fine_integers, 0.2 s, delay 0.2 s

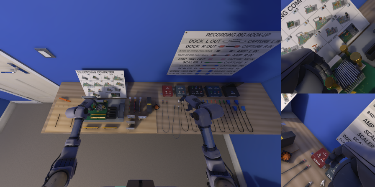R 432 -330 246, 0 0 -100, 96 26 0, 62, tips 15 8 124, 24 85 125, 5 85 125, -11 40 66, -27 38 59. L 466 432 83, 0 0 -100, -98 18 0, 32, tips 16 -23 124, 23 -71 126, 5 -69 125, -12 -42 59, -27 -39 53. Base. Head 0 66. Camera 220 0 926, 41 0 -91, 0 -100 0
43209,-33041,24605,-19048,-24949,7,6232,1468,806,12427,2399,8537,12541,500,8539,12521,-1130,4001,6571,-2704,3760,5938,46556,43242,8316,-20087,24098,35,3170,1576,-2315,12390,2259,-7067,12565,500,-6904,12490,-1163,-4208,5920,-2745,-3900,5345,0,0,0,22,11480

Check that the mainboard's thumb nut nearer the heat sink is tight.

43211,-33044,24608,-19048,-24950,8,6191,1479,829,12428,2419,8544,12541,500,8521,12519,-1134,4000,6580,-2711,3773,5933,46562,43263,8331,-20080,24097,40,3281,1573,-2239,12385,2265,-7019,12544,500,-7033,12493,-1158,-4086,6522,-2738,-3778,5884,4,17,0,24,11480
